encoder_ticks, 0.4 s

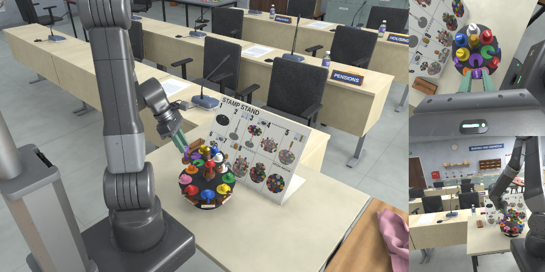R joints -51 20 124 -32 51 134, 343 112 227, 22 -38 -90, -86 -50 0, 24. Torso joints 524. Base. Camera -223 -562 850, 59 59 -55, 70 -71 -2
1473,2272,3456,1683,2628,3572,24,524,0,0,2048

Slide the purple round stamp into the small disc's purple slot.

1543,2286,3475,1637,2578,3553,0,524,0,0,2048
